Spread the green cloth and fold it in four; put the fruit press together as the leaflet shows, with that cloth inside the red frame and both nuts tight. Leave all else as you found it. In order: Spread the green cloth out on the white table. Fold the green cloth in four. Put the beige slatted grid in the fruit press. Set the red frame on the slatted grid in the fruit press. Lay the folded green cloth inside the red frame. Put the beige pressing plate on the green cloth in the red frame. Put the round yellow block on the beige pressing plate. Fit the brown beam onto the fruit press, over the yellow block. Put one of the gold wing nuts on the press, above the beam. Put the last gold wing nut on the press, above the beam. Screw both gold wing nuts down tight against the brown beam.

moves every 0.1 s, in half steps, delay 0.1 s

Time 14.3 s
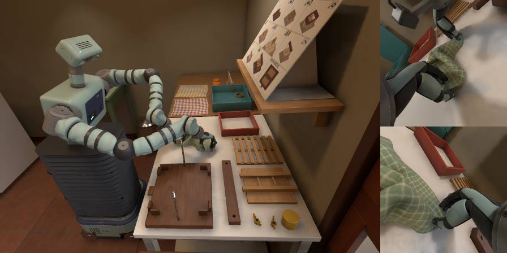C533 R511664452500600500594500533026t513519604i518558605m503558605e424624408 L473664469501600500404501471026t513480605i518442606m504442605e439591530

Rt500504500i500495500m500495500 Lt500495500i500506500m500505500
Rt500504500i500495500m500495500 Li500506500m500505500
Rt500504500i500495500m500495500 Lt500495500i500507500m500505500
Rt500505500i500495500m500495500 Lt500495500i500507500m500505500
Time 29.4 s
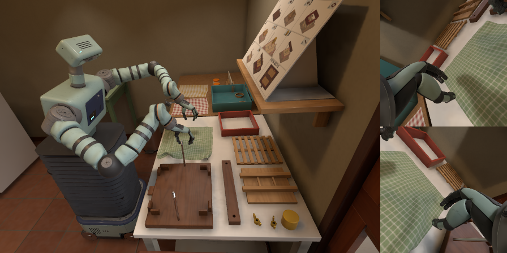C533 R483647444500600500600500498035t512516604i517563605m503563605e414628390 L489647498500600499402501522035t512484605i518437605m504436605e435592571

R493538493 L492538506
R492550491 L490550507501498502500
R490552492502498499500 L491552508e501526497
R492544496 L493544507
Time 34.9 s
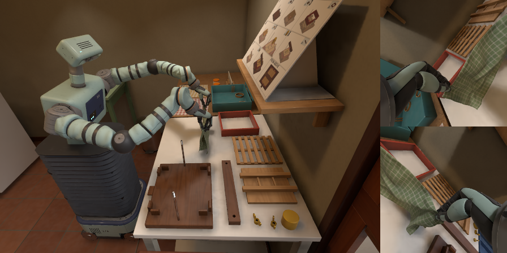C533 R507630444499600500600501503000t512530606i516540605m504541606e426612404 L511630501500600500401500517000t510465605i516456606m503458606e438586561

R426546505 L429546506
R425548503 L426548505
R423550504 L424548506
R422550507 L424548506
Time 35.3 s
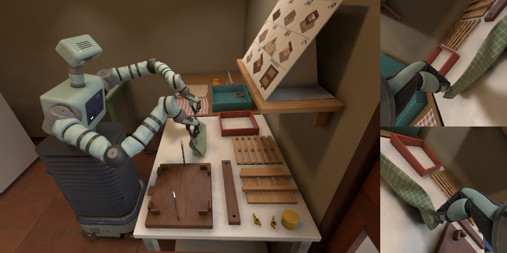C533 R492640445501600500600499503000t512530606i516540605m504541606e419622394 L496640502501600500401501516000t510465605i516456606m503458606e435588571

R424548506 L423548504
R423548504 L423548504
R423548504 L425546503
R429544506 L429542506e495516513
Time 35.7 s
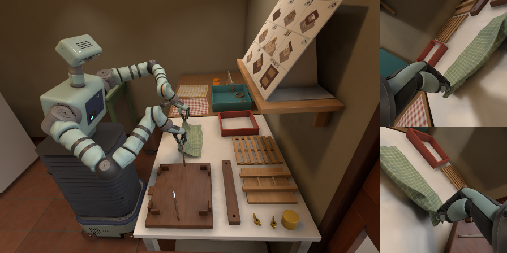C533 R476651446501600500600499503000t512530606i516540605m504541606e411631387 L479651503501600500401501516000t510465605i516456606m503458606e433592577

R436538505 L436538505
R445530504 L446530503
R455522502 L456522503
R461518503 L461516503
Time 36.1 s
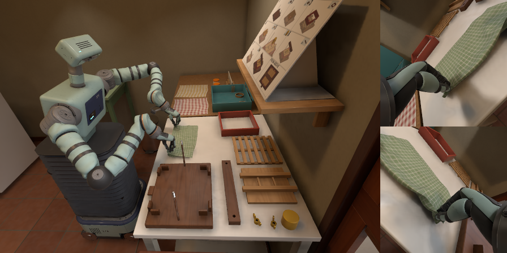C533 R462660447500600500600500503000t512530606i516540605m504541606e403637383 L465660504501600500401501516000t510465605i516456606m503458606e432596579

R463516503 L465514502
R477508501 L477508501
hold
hold
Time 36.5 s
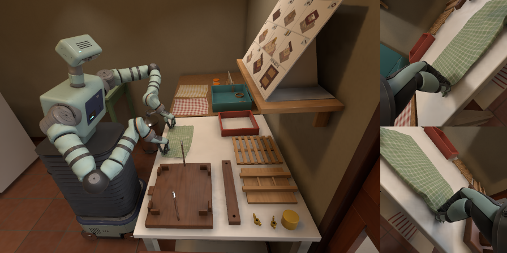C533 R455663447500600500600500503000t512530606i516540605m504541606e399639382 L459664504500600500401500516000t510465605i516456606m503458606e431598580

R498498501
hold
Rt502514495i501495498m500499498 Lt503490496i501506497m501501498
Rt501501498i502509501m500510500 Lt502504499i502494500m501491499
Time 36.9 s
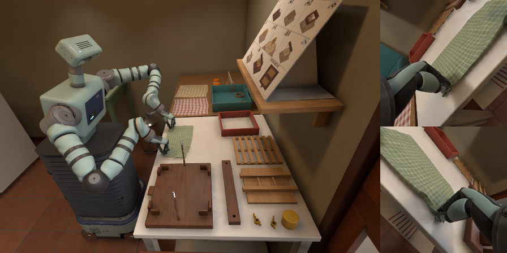C533 R455664447500600500600500503000t512530606i516540605m504541606e399639382 L459664504500600500401500516000t511465605i516456606m503458606e431598580

Rt501492498i502516501m500517499 Lt502514499i501484501m501486500
Rt501489499i501518500m500517500 Lt501516500i500485500m500485500
Rm500510500 Lt501512500i500490499m500491500
Rt500495500i500506500 Lt500505500i500497499
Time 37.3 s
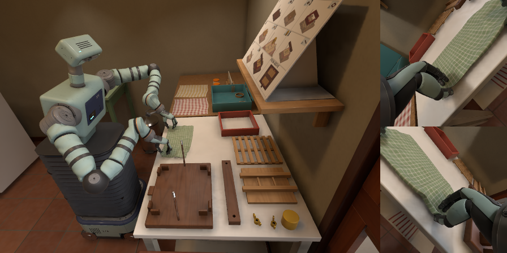C533 R455664447500600500600500503021t513523604i518556606m503557605e399639382 L459664504500600500401500516022t512477605i518443606m503443605e431598580

Ri500501500
hold
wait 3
R498492501 L497492499
R498470501 L499470498
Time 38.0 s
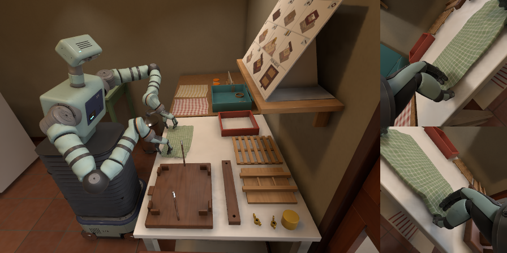C533 R455664447500600500600500503026t513520604i518559605m503559605e399639382 L459664504500600500401500516027t513480605i518441605m503441605e431598580

R498448504500496500500t500497500i500503500m500503500 L502444496500504500500t500502500i500499500m500498500
R498438508500486500500t500496500i500504500m500504500 L515422483500516500500t500504500i500496500m500495500
R501438512500476500500 L526410467500526500500m500496500
R501440516500470500500 L533406460500532500500t500503500
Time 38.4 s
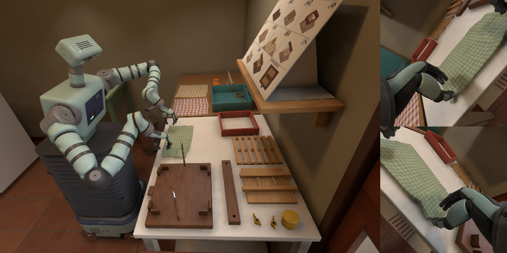C533 R455655448500600500600500508030t513518604i518561606m503561606e403634381 L460653502500600500402500521030t512482605i518440605m503439605e431592580

R501440519500466500500e519478504 L537404458500536500500
R500442522500464500500 L537402455500536500500
R503448525502464499500 L537404455500536500500
R503456529502466499500 L535406456499536498500
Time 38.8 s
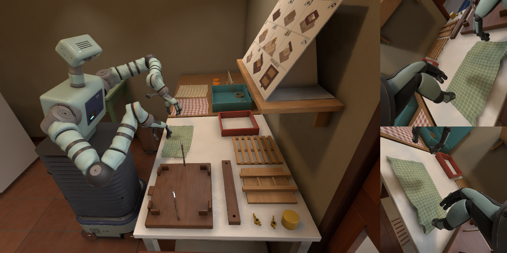C533 R456642452500600499594500533034t513516604i518563606m503563606e407628382 L469632493500600501411499546035t512484605i518437605m503437605e432582576

R503464537500466500500 L537410458499536498500
R506476547500466500500 L534426462499536498500
R507490556500466500500e527514547 L531446464499536498500
R507504556500466500500 L527474469499536498500
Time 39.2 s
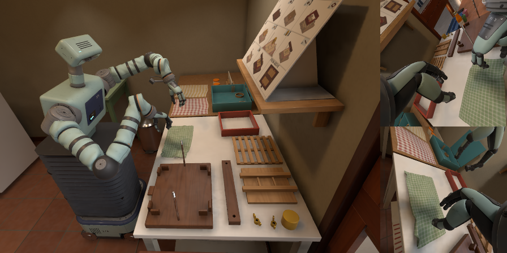C533 R457635460500600500582500557034t513516604i518563606m503563606e413625386 L477613483500600500427500568035t512484605i518437605m503437605e434578568

R505516553500466500500 L522500472499536498500
R505528545502466499500 L517532476500536500500
R503536537502468499500 L515558480500536500500
R501542523500480500500 L513582484499536498500
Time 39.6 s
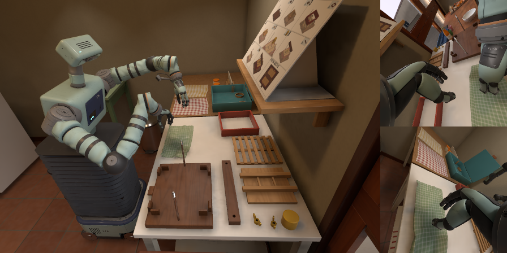C533 R459639472500600500564500577034t513516604i518563606m503563606e416630396 L483614477499600500449500586035t512484605i518437605m503437605e437583560

R498540511 L509598489501536497500
R496522505 L506598491501534497500
R498504501 L506588491499530498500e501558470
Re497508507 L504572495500520500500
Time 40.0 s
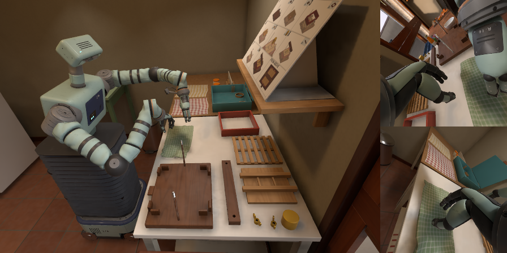C533 R459647475500600500557500582034t513516604i518563606m503563606e415636399 L486634473500600500474500597035t512484605i518437605m503437605e439599555

L499554498
L497530499
hold
hold
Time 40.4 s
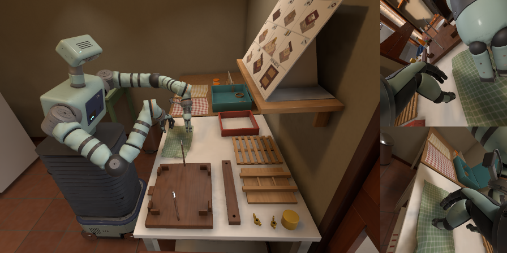C533 R459647475500600500557500582034t513516604i518563606m503563606e414637400 L486647473500600500483500599035t512484605i518437605m503437605e439606553

hold
hold
R498518501500502500500 L501516502500506500500
R497538502 L504538499500512500500
R498550504500502500500 L506550498499516498500
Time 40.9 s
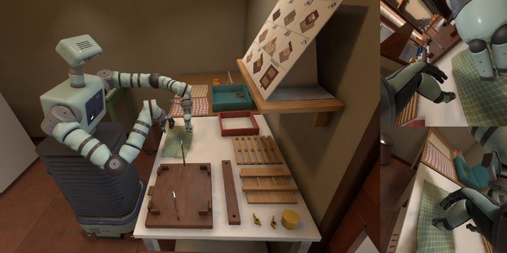C533 R459649475500600500558500582034t513516604i518563606m503563606e413638400 L487649473500600500485500599035t512484605i518437605m503437605e439607552

R498552504500504500500 L506552501499518498500
R497542502 L504542502500512500500
R497530502 L500528500502506499500
R497524502 L497522499
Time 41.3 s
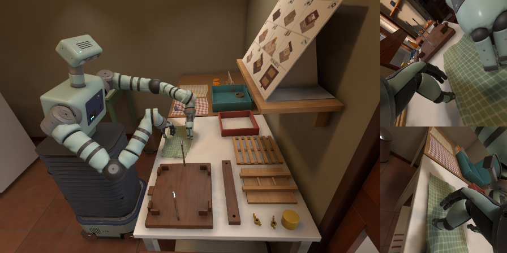C533 R459660476500600500559500580034t513516604i518563606m503563606e409644401 L489660473500600500496500600035t512484605i518437605m503437605e438614547

R497520499 L497520502
R497510499e490514507 L497510502
L498500501
Rt500499501
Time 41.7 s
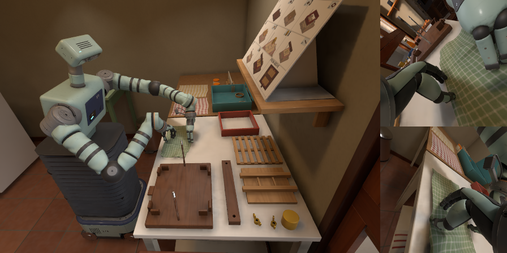C533 R459664476500600500559500580034t513516604i518563605m503563605e407647401 L489664473500600500497500600035t512484605i518437605m503437605e437616546

Rt500502501i500497500m500497500 Lt500496500i500503500m500503500
R498500501500500500500t500505500i500495500m500495500 Lt500494500i500505500m500505500
Rt500506500i500495500m500495500 Lt500494500m500505500
Rt500506500i500494500m500495500 Lt500494500i500505500m500505500
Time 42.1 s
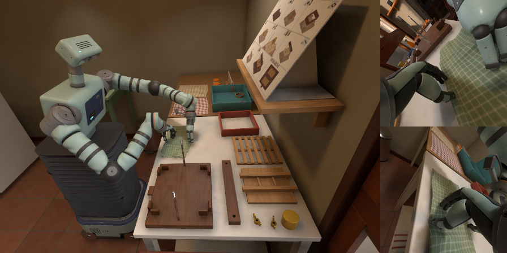C533 R459664476500600500560500580031t513517605i518561606m503561605e406648402 L489664473500600500497500600031t512482605i518439605m503440605e437616545

Rt500505500i500494500m500495500 Lt500494500i500505500m500505500
Rt500506500i500494500m500495500 Li500505500m500505500
Rt500506500i500494500m500495500 Lt500495500i500505500m500505500
Rt500506500i500493500m500495500 Lt500494500i500505500m500505500
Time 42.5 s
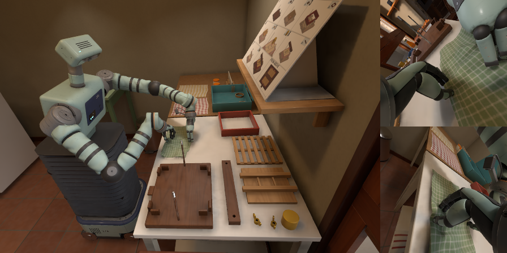C533 R459664476500600500560500580020t513522605i518555606m503555605e406648402 L489664473500600500497500600019t513477605i518445605m503446605e437616545

Rt500506500i500493500m500495500 Lt500494500i500505500m500505500
Rt500507499i500492499m500494499 Lt500493499i500505500m500505500
Rt500507499i500491499m500494500 Lt499493499i500506500m500505500
Rt500506500i500492499m500495500 Lt499494500i500506500m500506500
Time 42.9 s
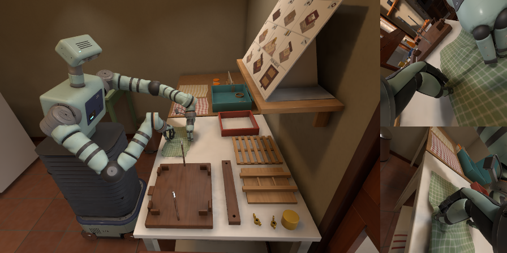C533 R459664476500600500560500580007t513529605i518549606m503548605e406648402 L489664473500600500497500600008t514471605i518451606m503452605e437616545

Rt500505500i500492498m500495500 Lt499494500i500506500m500506500
Rt500506500i500493498m500494500 Lt499493499i500507498m500506499
Rt500502499i500496499m500494499 Lt499494498i500505498m500503499
Rt500507498i499494498m500497498 Lt500489496i499509497m500502498
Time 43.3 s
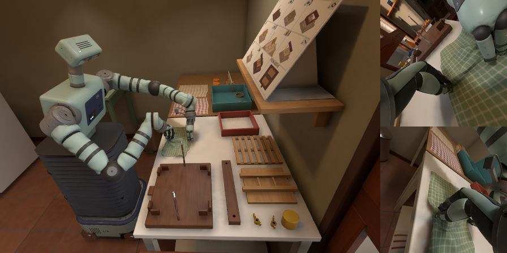C533 R459664476500600500560500580000t513532606i518544606m503544606e406648402 L489664472500600500497500600000t513469606i518454607m503458606e437616545

Rt501514495i499490496m501496497 Lt501484494i498512496m500503498
Rt501519494i498487495m501494497 Lt501481493i498514495m501504498
Rt502520493
hold
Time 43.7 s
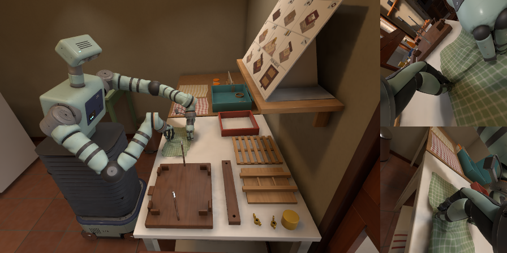C533 R459664476500600500560500580000t513532606i519544606m504544606e407648402 L488664472500600500497500600000t513466605i518455606m503461604e437616545

Rt502520493i499487495
hold
hold
L498502501
hold
hold
R497504499
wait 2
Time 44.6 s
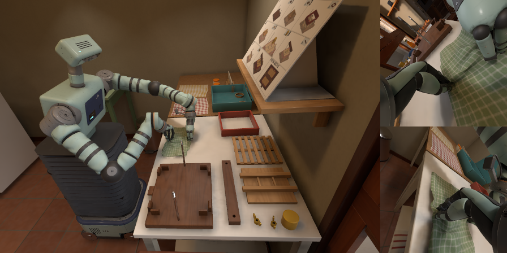C533 R459664476500600500560500580000t512531606i519542606m504544606e406648402 L488664472500600500497500600000t513466605i518455606m504463603e437616545

hold
Rt502521493
hold
hold
Ri497488495
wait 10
Rm500493497
hold
hold
hold
hold
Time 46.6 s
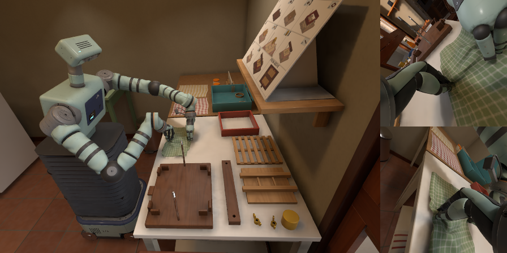C533 R459664476500600500560500580000t511531606i516542605m503543606e406648402 L488664472500600500497500600000t513466605i518455606m504463603e437616545

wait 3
R501478509 L498478511500500500500
R501452519500498500500 L499450523
R500422532 L498420533500498500500
R497404541500498500500 L493404543500496500500
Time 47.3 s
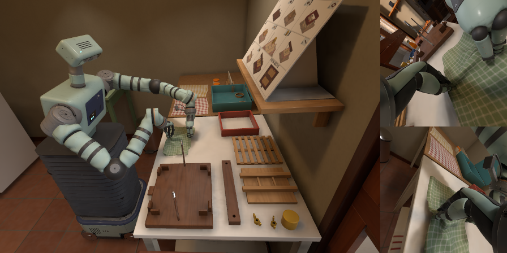C533 R459657479500600500559500581000t511531606i516542605m503543606e410645403 L489657476500600500497500600000t513466605i518455606m504463603e438614549

R496404551500496500500 L494404555e502450549
R500410560 L495410564500498500500e498450550
R502420567500498500500 L498422572
R500432568500496500500 L498434572499498503500
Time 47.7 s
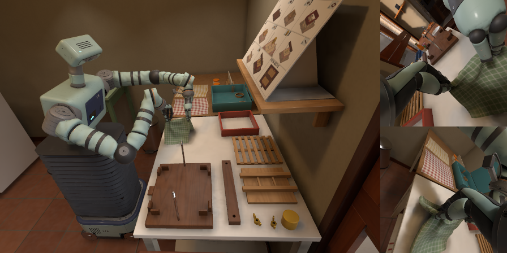C533 R460637491500600500557500582000t511531606i516542605m503543606e422631411 L488637488501600500494500600000t513466605i518455606m504463603e438603561

R498454550 L495452552499496503500
R496474522502498499500 L495472525
R495504482e493520490 L494504485
R495528450e479540463 L495528450
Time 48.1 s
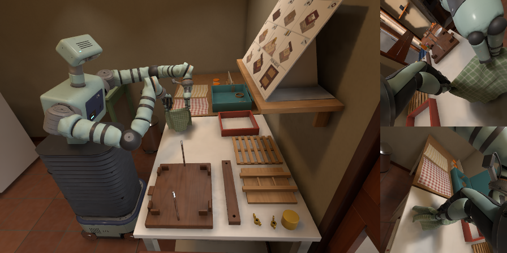C533 R459629499500600499556500583000t511531606i516542605m503543606e427621420 L488629497500600499492501600000t513466605i518455606m504463603e436598569

R494542431e471546447 L494542431
R493544427e465544442 L493544427
R492546425e460544442 L492546428
R493544427 L492544428
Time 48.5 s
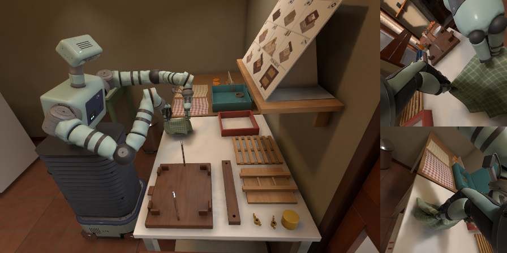C533 R459639485500600500556500583000t511531606i516541605m503542606e421631409 L487639483499600500493500600000t513466605i518455606m504463603e438603560

R493546427 L493544427
R493546427 L493544427
R493546427e448534456 L492546428
R492544428e448532460 L492544428
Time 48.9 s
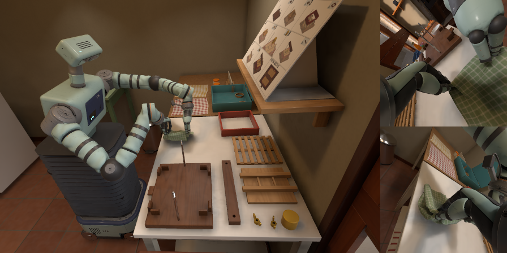C533 R458650468500600500556499583000t511531606i516542605m503542606e411639396 L486650466499600500493500600000t513466605i518455606m504463603e439608546

R493540434e451526464 L492538432
R495536440e457520469 L494534441
R495526450e464512476 L493526451
R494520460e473510482 L494520460
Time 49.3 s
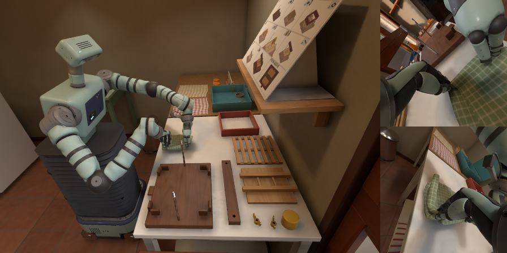C533 R457659453500600501556499583000t511531606i516542605m503542606e399645387 L485659452499600500493500600000t513466605i518455606m504463603e437611530

R495516465e477506484 L495514465
R496514469e479506488 L496514469
R498506482 L496506483
R498500494
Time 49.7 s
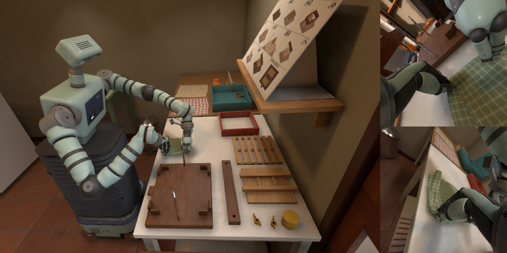C533 R456663446500600500556500583000t512531606i516542605m503542606e393646383 L485663444499600500493500600000t513466605i518455606m504463603e433612518

R498498501
L496496505
hold
hold
hold
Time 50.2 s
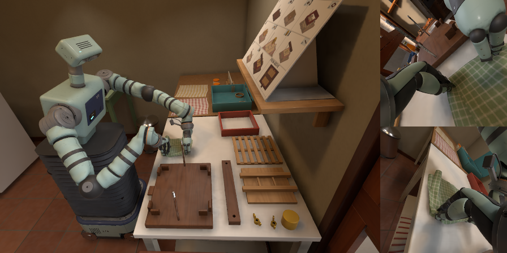C533 R456663445500600500556500583000t512531606i516541605m503542606e393647382 L485663443500600500492500600000t513466605i518455606m504463603e433612517

L493496505
hold
hold
hold
